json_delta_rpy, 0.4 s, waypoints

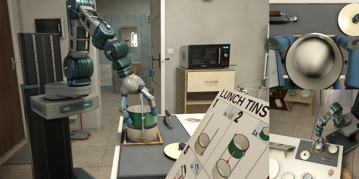R 562 123 112, 21 25 -94, 10 -97 -24, 120, tips 0 -69 158, 70 0 158, 0 69 158, -70 0 158. Camera 1129 -415 349, -73 66 -18, 67 74 -3

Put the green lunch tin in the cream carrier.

{"arm": {"position": {"x": 0.0, "y": 0.2, "z": -12.3}, "rotation": {"roll": 0.0, "pitch": -0.2, "yaw": 0.0}, "grip": 0.79, "thumb": {"thumb_x": 0.0, "thumb_y": -4.8, "thumb_z": -0.2}, "index": {"index_x": 4.8, "index_y": 0.0, "index_z": -0.2}, "middle": {"middle_x": 0.0, "middle_y": 4.7, "middle_z": -0.2}, "ring": {"ring_x": -4.6, "ring_y": 0.0, "ring_z": -0.2}}}
